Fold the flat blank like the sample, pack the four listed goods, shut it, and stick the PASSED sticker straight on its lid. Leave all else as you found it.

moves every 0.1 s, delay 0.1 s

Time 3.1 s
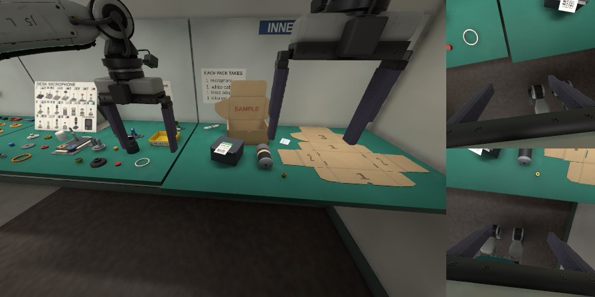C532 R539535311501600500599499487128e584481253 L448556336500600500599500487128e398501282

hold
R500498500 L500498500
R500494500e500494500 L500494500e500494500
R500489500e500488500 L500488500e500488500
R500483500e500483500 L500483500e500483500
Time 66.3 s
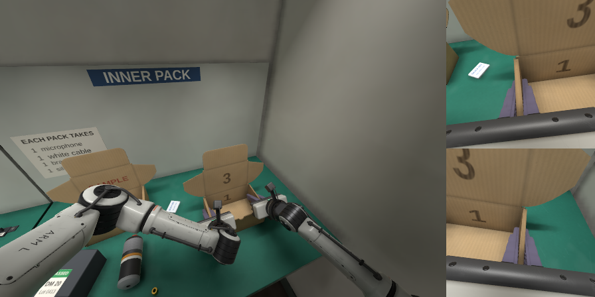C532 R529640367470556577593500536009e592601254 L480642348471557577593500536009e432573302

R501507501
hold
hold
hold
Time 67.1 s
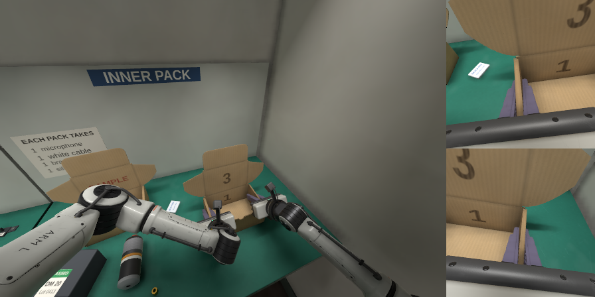C532 R529640367470556577593499536008e592601254 L480642348471557577593500536009e432573302

hold
hold
hold
L501494500499500500500
L502475496497500499500
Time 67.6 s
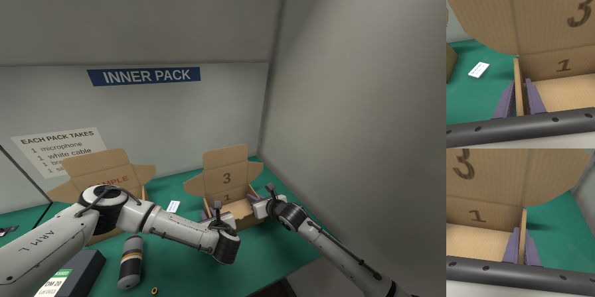C532 R529640367470556577593500536008e592601254 L481641348471558576593500536024e431573302

R501507500 L504459493493500497500e490475508
L506455491489500496500e488470508
L509461493486501494492
L516477499486502491500
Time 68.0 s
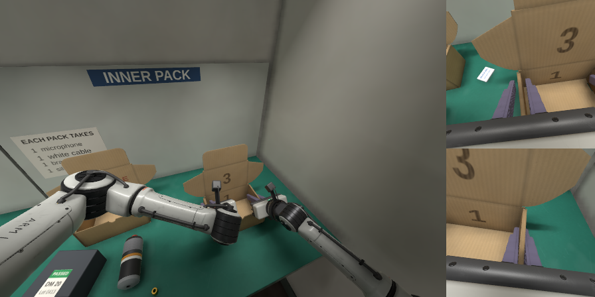C532 R529640367470556577593500536008e592601254 L483625345474568568594499535024e427565304

L522491505487502489485
L525497508487502488500
L526498508487503487476
L526498508488503487500
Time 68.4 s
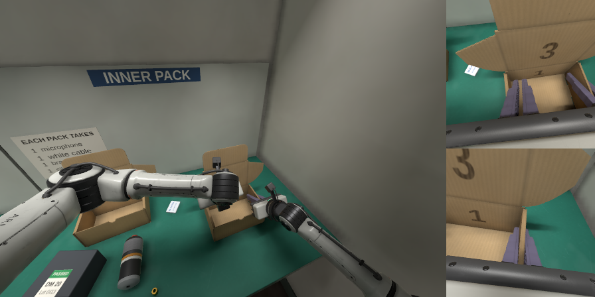C532 R529640367470556577593500537008e592601253 L492620346490584553594490533000e425561305

L528499509488503488500e503499501
L535501513489503489500e515499503
L542502518490502490500e526501503
L546504520491502490500e534502502
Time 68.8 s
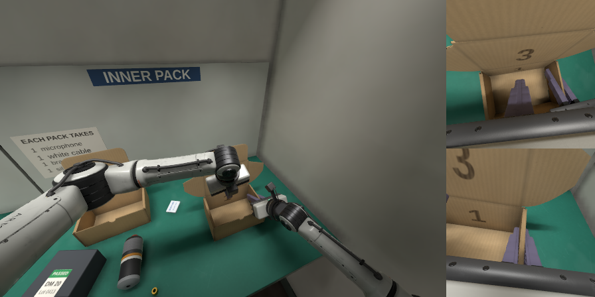C532 R529640367470557577593500537008e592601254 L509619352509593535592479532000e431560306

L547505521492502491500
L547506522493502492500
L541506520494502493500
L523507511497501496500
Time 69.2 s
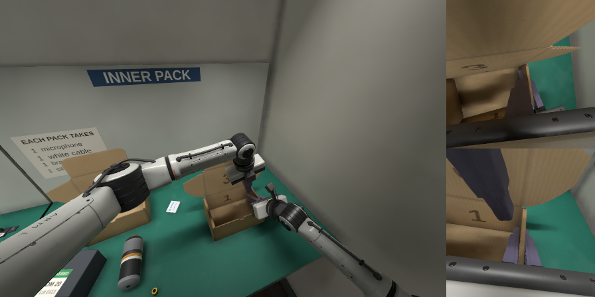C532 R529640367470556577593500537008e592601253 L529622361522595523590471533000e451560305

L506507504
L500507501
L499508501
L500510501
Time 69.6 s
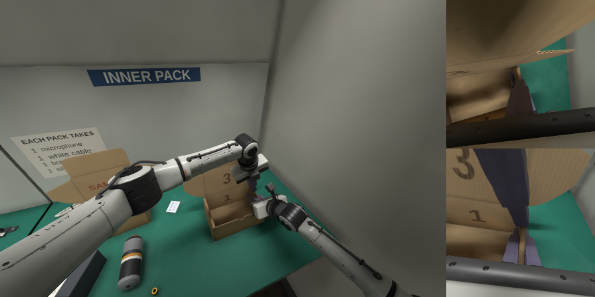C532 R529640367470556577593500537008e592601253 L531625362523595523590471533000e453562304

L500512501
L500515501500500500500
L499520501
L499525501
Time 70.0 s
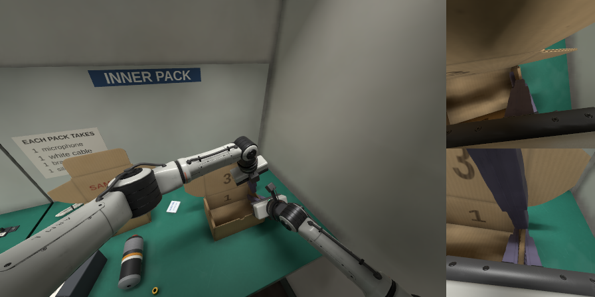C532 R529640368470556577593500537008e593601254 L531626363525594524589469532000e453563305

L499528501
L499529501
R500507500499501499500 L498529501
hold
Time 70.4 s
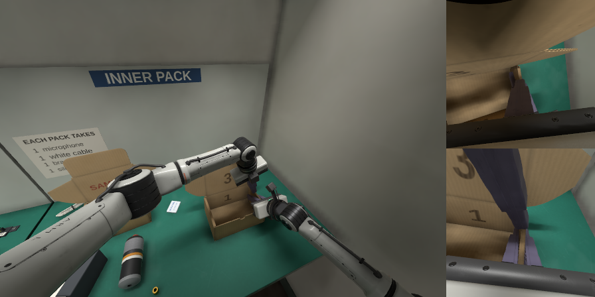C532 R530640368469556577593500537009e593601255 L532626363526594524589468532000e453564305

hold
R500507500499501499505
hold
hold
hold
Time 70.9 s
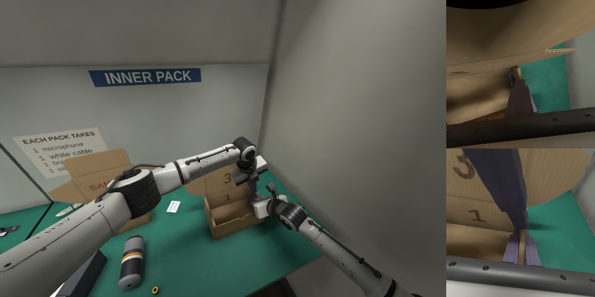C532 R530640368469556577593501537009e593601255 L532626363526594524589467532000e453564305

R500505500500501499505
hold
hold
hold
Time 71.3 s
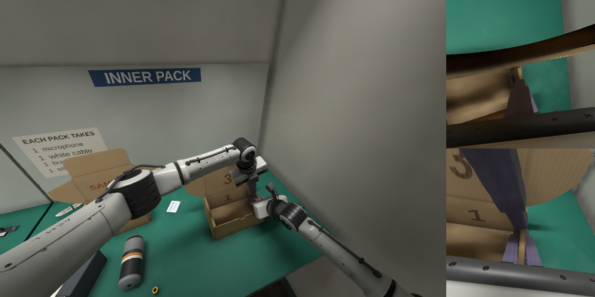C532 R530641368470557576593501536009e593601255 L531626363526594523589468532000e453564305

hold
R500504501500500499490 L499515501
L499505501
L500495501
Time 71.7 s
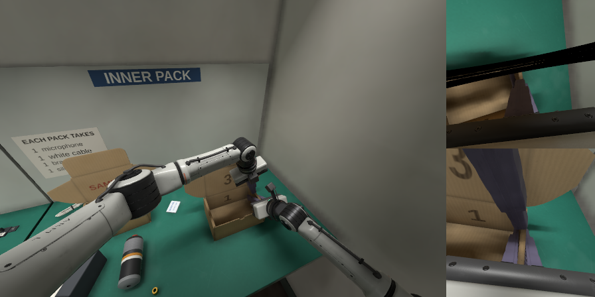C532 R529641367470557576593500537009e592601254 L531626362525594523589469532000e453564304

R500504500 L500486501500500501500e500489503
R500504497499502500500 L498486497501501500500
R499505494499503500500 L495495492501503501500
R496505487499505500500 L491499484501505501500
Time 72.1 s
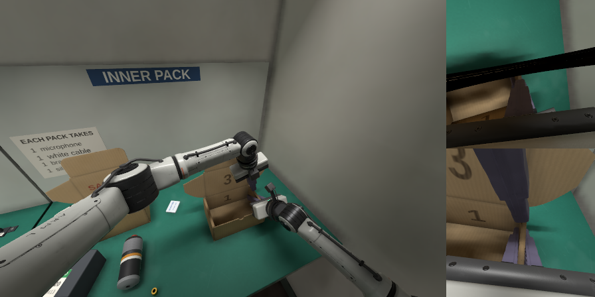C532 R529640366471557577594500535009e592601253 L530621361524594523590470531000e451560305

R494505479499508500500 L488498477502507501500
R491505473499511500500 L483498471503509502500
R490504470501512500500 L479498467503511502500
R490504467500513500500e478519475 L477497464503512502500e462501498
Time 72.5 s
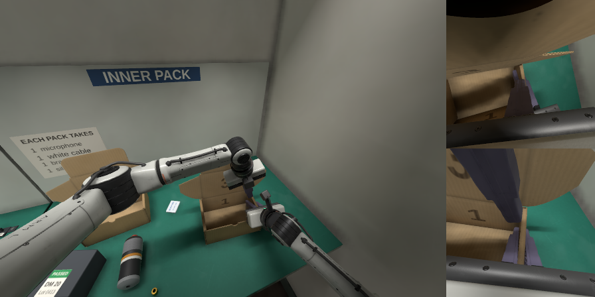C532 R526641357482558579597500523009e587607247 L524620350524594524594471519000e440562305

R489504466500514500500 L475497464503513502500e463498497
R489504466501514500500 L474497465502513501500
R489504468500512500500 L475498468502512501500
R489504471500511500500 L478498473502510501500
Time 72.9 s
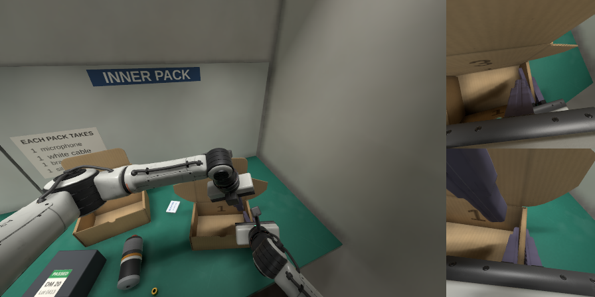C532 R522641343498558582600500503009e577615236 L513619334528593524596472499000e423563304

R491504476501510500500 L482498479502508501500
R493503483501507500500 L487499485501506501500
R495504488500504500500 L492500491500504501500
R497503494 L496500496
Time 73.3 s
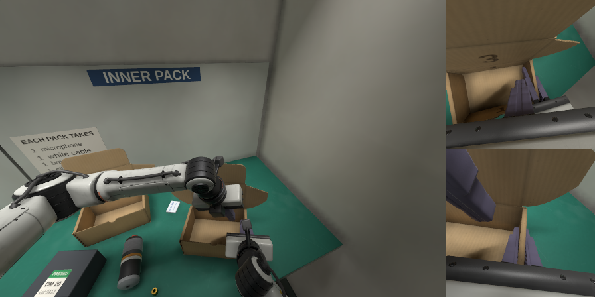C532 R519641334508558581600500490009e567619229 L505618325529593524595473487000e412563300

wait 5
L500500500
hold
hold
R500503499501500500513 L477490502496503502510
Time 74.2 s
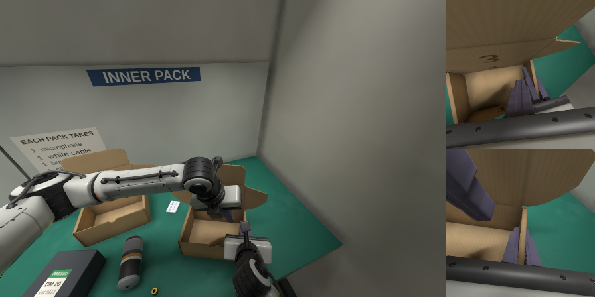C532 R519641333508558581600500490009e567619228 L505618325529593523596474487000e411563300

L453481505491506504509
L444478506489507505500
R500501501 L445479506488507505511
L446479507488506506500
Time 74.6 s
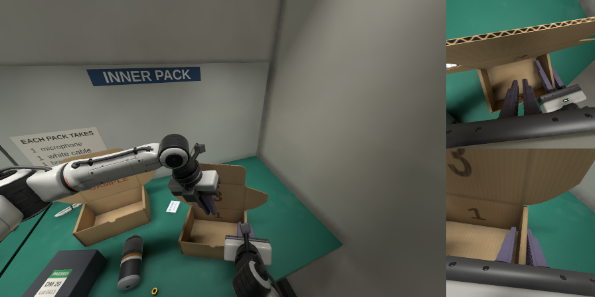C532 R519641333508557581600500490022e567619228 L483609327524597507596477481008e398556295

R500496499499500500500 L445480508488506506509e482483491
R499474494495500500500e495499511 L445481510488506505500e487484493
R498450487491499500503e488497520 L444483512489506506509e492487496
R497445481489495500500e488495523 L445487516489506507500
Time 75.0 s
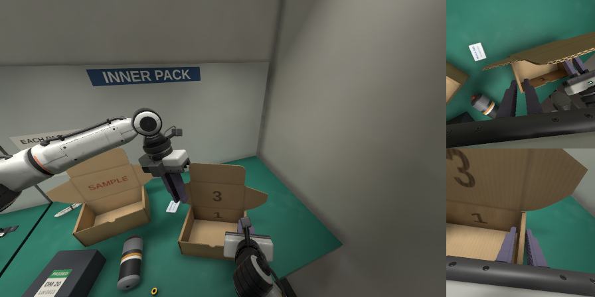C532 R518630330508563577600500491022e565619232 L458600331517598487595481476026e391550292

R496450476489489500507e492494524 L446492520490506507514
R494462473492481499500 L451502526492505508500e511484509
R490474470495475498503 L457512533494504509515e520484515
R485485469497473499500 L469524538498502510500
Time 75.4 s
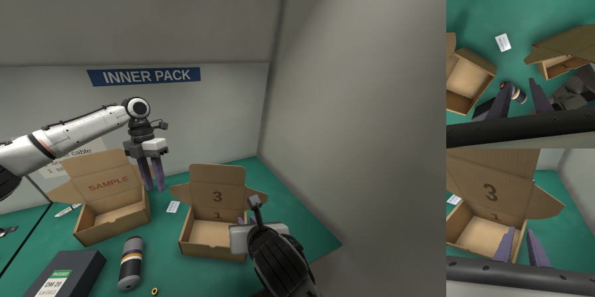C532 R515613318489572569598498517032e566617239 L437601342505596473595487471055e396544296

R480493469496472500504 L483536540501500509513
R474500469495472501500 L498545537503497508500
R469506470495472502503 L510549531504493507510
R465512471496472503500 L522550524504490505500
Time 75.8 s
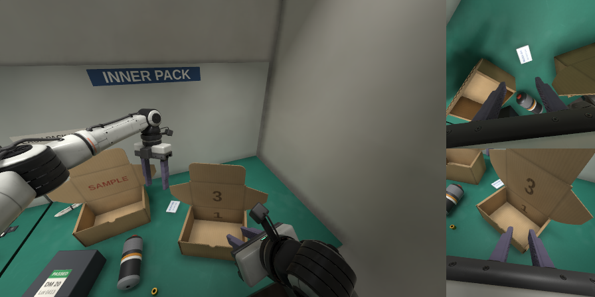C532 R506612306465575556585501552039e571616238 L434615356497596474596496474077e409547302

R462515473496473504504 L529546517503489503500
R459519475497473505500 L520529509502493502500
R456522477498473505504 L507510504
R452524479500473504500e494501501
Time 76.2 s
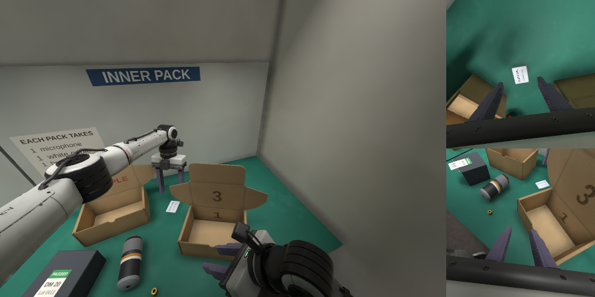C532 R486621293440574529552508585047e573616236 L442630362496597475599500486078e427555306

R449525482503473504503e489501505
R449527484507473503500e487500509
R452526485508476502500
R471517491506486501500
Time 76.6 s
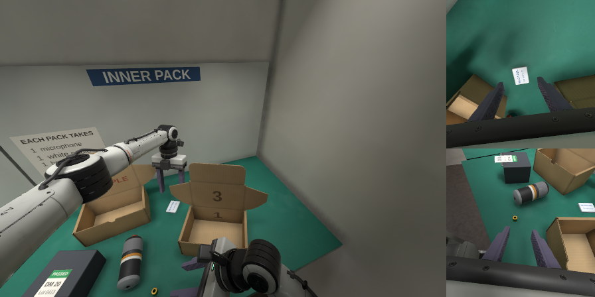C532 R466631286430571510518503598050e569616238 L442630362496597476599500485078e426555306

R491506497503495501500
R499500500 L501500500
hold
hold
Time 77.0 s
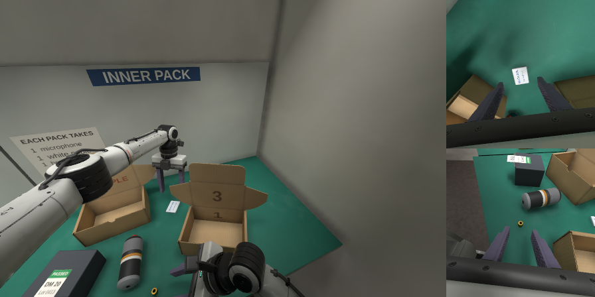C532 R461634285428569507509500600050e567616240 L442630362496597476599500485078e426555306

hold
R489510500500500500493 L500515496500498500494
R477520501499500500484 L499529492500497499484
R473524502 L498535491500498499500
R476523502500500500483 L498532492500499500481
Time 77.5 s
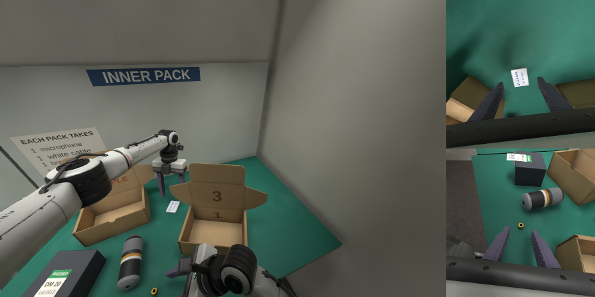C532 R455639285428570506509501600036e561616240 L442639360498597476599499488078e424561304

R484516501 L500523494e499508497
R491509501501501500470 L500512497500500500482
R496504501 L500505499
hold
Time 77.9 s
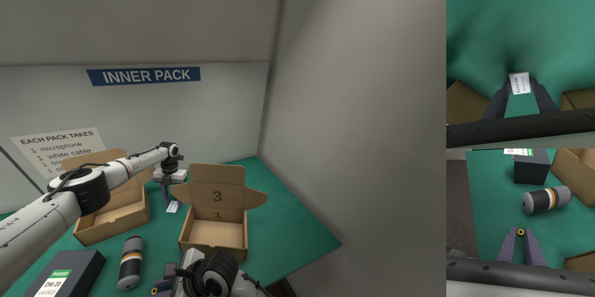C532 R448645286428569507510500600015e557617240 L442647358498597476599500489044e424563304

R500502500
R500500500 L500501499500500500496
R500491500 L500492499
R500480500 L500481499
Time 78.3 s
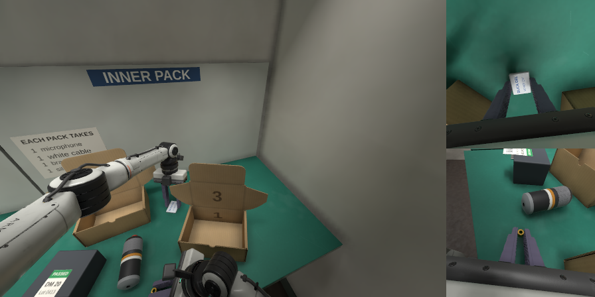C532 R448645286428569507510500599015e557617240 L442647358498597476599500489044e424563304

R500474500 L500474500
R500476500 L500475500
R500485500 L500485500
hold
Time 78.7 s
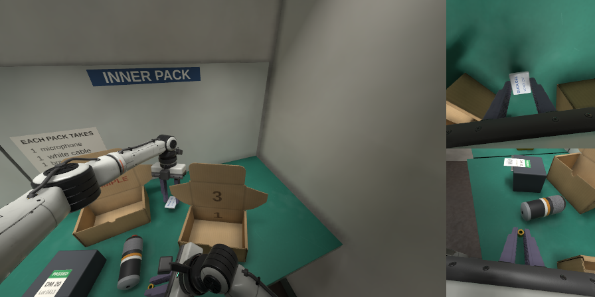C532 R448635286429570507510500599015e556615243 L442637358498597476599500489044e419558304

hold
hold
R517497495496501499500 L492487491502498498500
R535494490493503499500 L485474481504496496500
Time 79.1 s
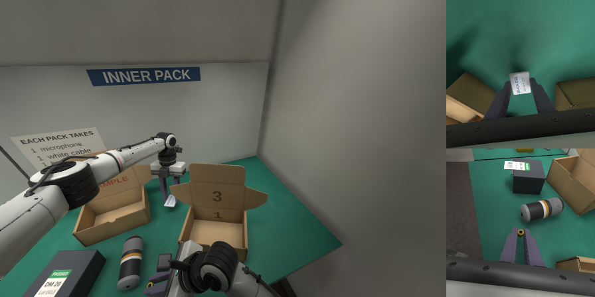C532 R449634285429570507510501599015e558616243 L442636357498597476599499489044e414557302

R542491487492504499500e526504486 L483468475504495494500e441485476
R549490486490505499500 L489465466503496494500
R556489484488505498500 L498463459502498495500
R558487483487506498500 L513466456501500497500
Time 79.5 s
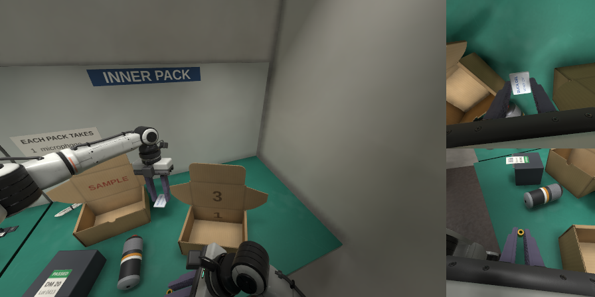C532 R470630280430571502518514597015e572616236 L436621344506598484600493495044e390551290

R559486484487506497500 L528472457500502499500
R559485485488506497500e535493486 L540480460500503501500
R559484486488507497500e534491485 L547487465501503502500
R558484486488507496500e535487486 L552494471503502503500
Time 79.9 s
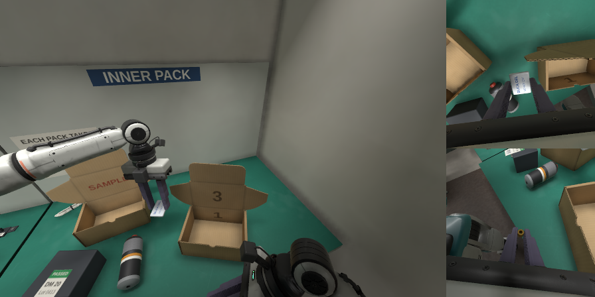C532 R493624274432574497527529592015e584614231 L447611329507599486599492492044e387549288

R553485488489506496500e537482490 L554503478504502504500
R531491492493503498500e526486495 L552517488506501503500
L545531496507499502500
R500499500 L528545500e524517510
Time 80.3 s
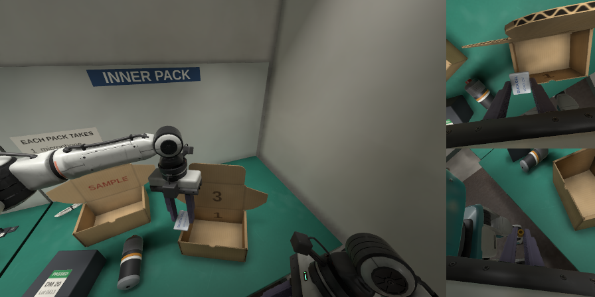C532 R513619269435576491536540584015e598608227 L472615319500600494599499489044e403552299

L513555502502499499500
L504559501
L500555500
L499537500
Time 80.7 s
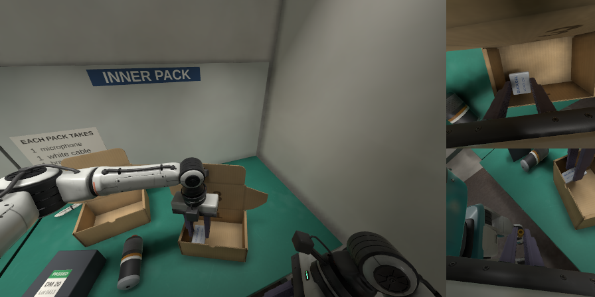C532 R514619269435576491536540584015e599608227 L478639319500600496600500491044e408563299

L499518501501500500510
L499506501
hold
hold
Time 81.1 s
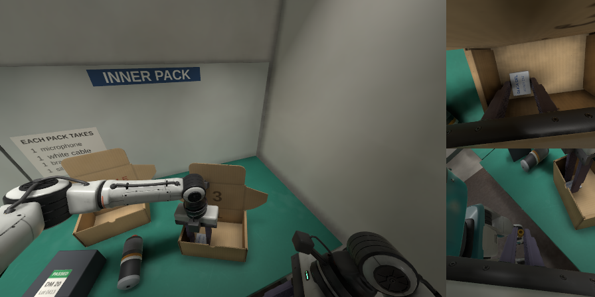C532 R514619269435576491536540584015e599608227 L478646319500600497600500491054e408565298

hold
hold
hold
R499498504500502499500 L500495500
R496489523497509497500e498493530 L500472500
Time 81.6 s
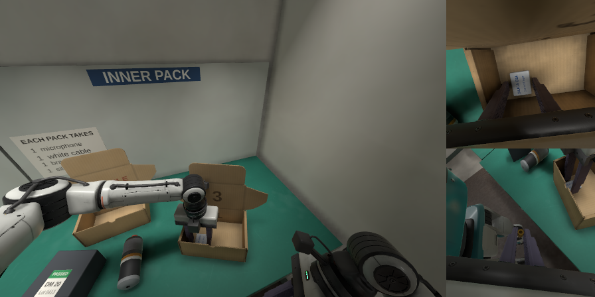C532 R513618270436576492537540584015e598608227 L478646319500600497600500491054e408565298

R493480543494517494500e495487554 L500447500e495474505
R492478550492521492500e493479561 L497437499500501499500e492469504
R493481548492522492500e493474556 L492439496499503498500e486472498
R494486544493523492500e493474546 L477447489499508494500e468478485
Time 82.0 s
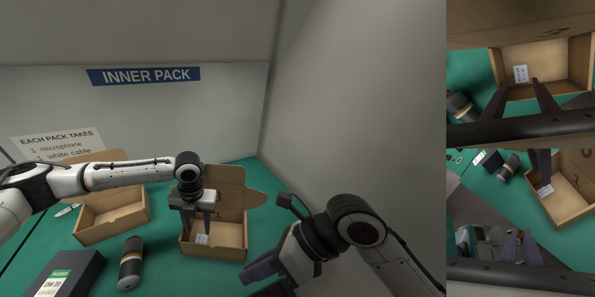C532 R510610289444583500564543564015e596599252 L476620318502600497599498489054e403553299

R496490540494524491500e492475538 L466458485499512491500e453484473
R497494535495524491500e494473533 L475476489499509493500
R498498531496524491500e495473529 L492493496
R500502529497524491500e492476525
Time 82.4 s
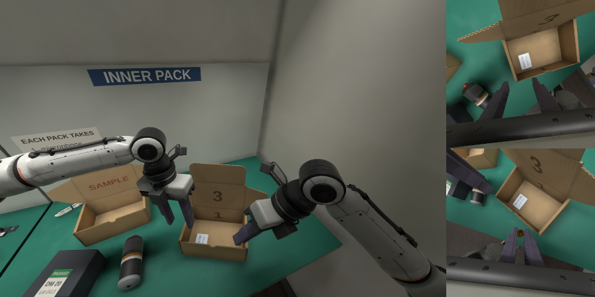C532 R509607304456589510585538537015e594590265 L467608314511599496597489477054e390549291

R500503526497524491500e489477523 L500501500
R500504522498524491500e488479520
R500505519500524491500e488478519
R501507518501524491500e487475519
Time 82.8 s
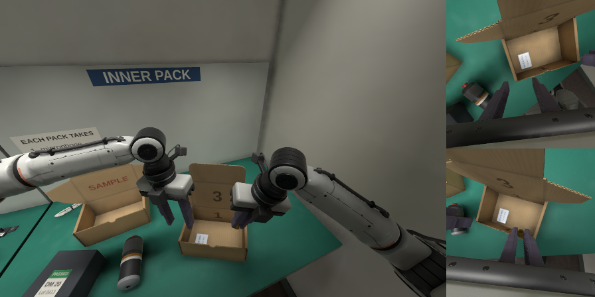C532 R509609315475595519597525501015e589580275 L467609314510599496597489477054e390549291

R501508516501524490500e485474519
R500510513502523490500e481474518
R500511511504522489500e478474517
R501512509505522489500e473477515
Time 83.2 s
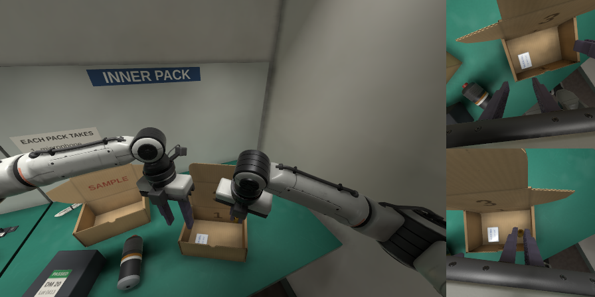C532 R509613322499596527594511467015e581569284 L467609314510599495597489477054e390549291

R501516507505521489500e470479513
R500531505503515492500e476492507
R500546502502508495500e485510500
R501554500501503498500
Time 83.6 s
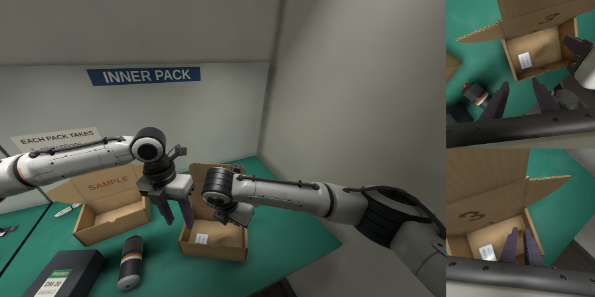C532 R509627324522593530582499442015e568563289 L467608314510599496597489477054e390549291

R500554499
R500538499500500501500
R500519499500500501510
R500507500
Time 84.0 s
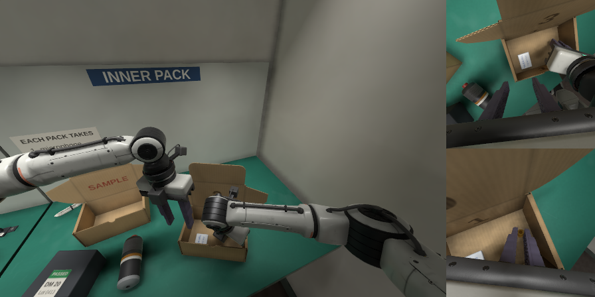C532 R509644324522593530581499442015e567571286 L467608314510599496597489477054e390549291

hold
hold
hold
hold
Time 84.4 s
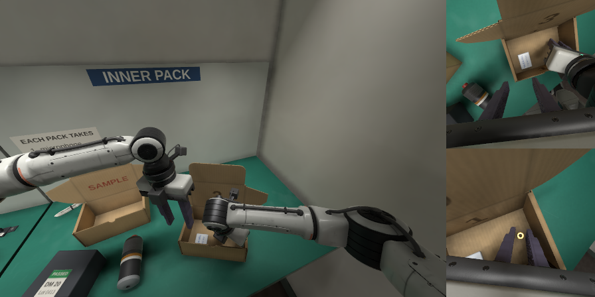C532 R509645324522593530581500442025e567572286 L467608314510599495597489477054e390549291

hold
hold
R499475500
R500451500e504475508
R502443500e504469509
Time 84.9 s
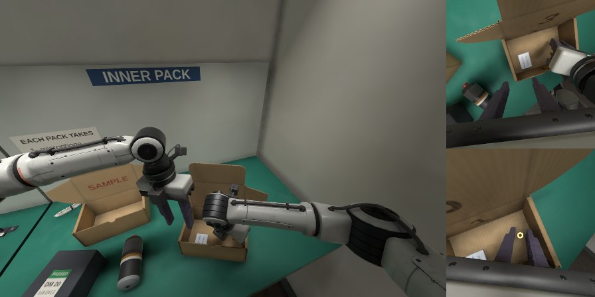C532 R509634324522593530581500442025e568567288 L467608314510599495597489477054e390549291

R505444499499499500506e510471506
R517450496495495504500e527466502
R528455492490491508513e547470494
R533457489488487510500e551478487
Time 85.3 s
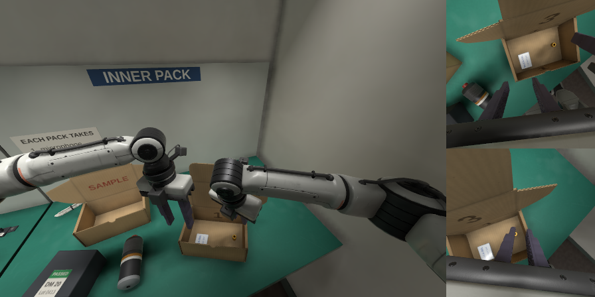C532 R516611322514596525585501448025e580553288 L467609314510599495597489477054e390549291

R532457487488485511524
R523457486488483511500
R514460487490483511500
R506476492494489507500
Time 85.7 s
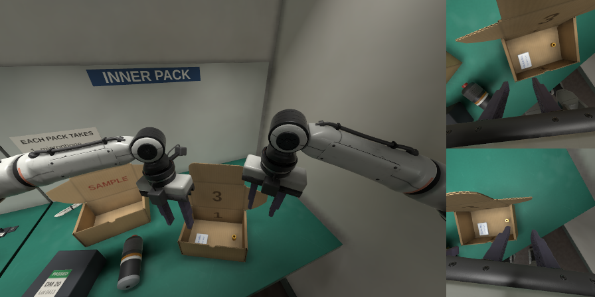C532 R526594317495599511594508467049e595548283 L467609314510599495597489477054e390549291

hold
hold
hold
hold
